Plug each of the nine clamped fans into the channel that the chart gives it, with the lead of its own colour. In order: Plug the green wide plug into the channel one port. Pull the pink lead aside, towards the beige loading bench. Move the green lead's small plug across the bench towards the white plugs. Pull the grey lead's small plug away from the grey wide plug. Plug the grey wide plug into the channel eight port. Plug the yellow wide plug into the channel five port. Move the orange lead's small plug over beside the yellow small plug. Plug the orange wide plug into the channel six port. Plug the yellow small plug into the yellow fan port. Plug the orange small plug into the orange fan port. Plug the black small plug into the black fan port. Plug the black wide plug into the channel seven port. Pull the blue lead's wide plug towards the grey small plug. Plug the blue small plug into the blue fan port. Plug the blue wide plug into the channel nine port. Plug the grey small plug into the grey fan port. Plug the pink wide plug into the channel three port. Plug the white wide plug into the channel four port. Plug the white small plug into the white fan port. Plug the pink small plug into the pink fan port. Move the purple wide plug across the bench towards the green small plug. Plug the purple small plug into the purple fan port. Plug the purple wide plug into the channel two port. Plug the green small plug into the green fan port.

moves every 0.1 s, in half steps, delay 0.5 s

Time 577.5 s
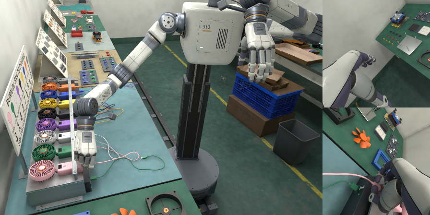C533 R442674413480597488535495407001t519535607i519557608m506545562r490543556l478542551e460630519 L573574421500600500496500600096t515512623i521394624m504394625r487393622l472396602e644554476

hold
R491500500
R491500500
hold
hold
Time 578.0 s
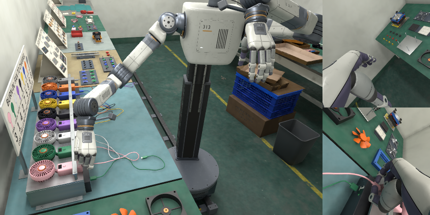C533 R442674413480597488535495407001t519535607i519557608m506545562r490543556l478542551e460630519 L573574421500600500496500600096t515512623i521394624m504394625r487393622l472396602e644554476

R496500500505500502500
R497500501511500505500
R497500501511500505500
R497500501507500503500
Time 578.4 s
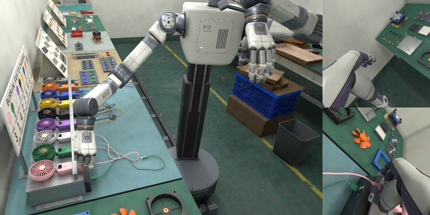C533 R442674413481597488536495407001t520535607i519557608m506545562r490543556l478542551e460630519 L573574421500600500496500600096t515512623i521394624m504394625r487393622l472396602e644554476

R496500500
hold
hold
hold
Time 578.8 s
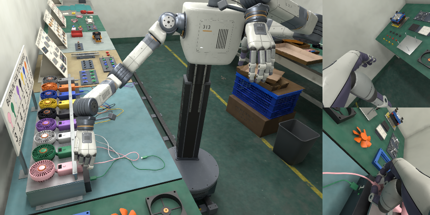C533 R442674413479597490536498407001t519535607i519557608m506545562r490543556l478542551e460630518 L573574421500600500496500600096t515512623i521394624m504394625r487393622l472396602e644554476

hold
R494500499502502501500
R494500499504502502500
R492500499505500502500
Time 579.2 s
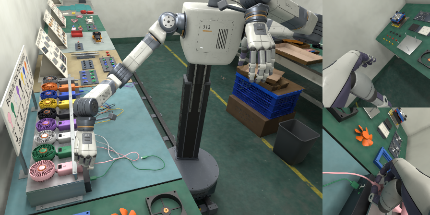C533 R442674413478597493536502407001t519535607i519557608m506545562r490543556l478542551e460629516 L573574421500600500496500600096t515512623i521394624m504394625r487393622l472396602e644554476

R491500500498500499500
R490500502491500496500
R490500502
R489500500502500501500
hold
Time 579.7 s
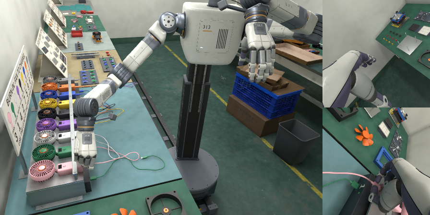C533 R442674413477597495535503406001t519535607i519557608m506545562r490543556l478542551e461629516 L573574421500600500496500600096t515512623i521394624m504394625r487393622l472396602e644554476

hold
hold
hold
R494500499
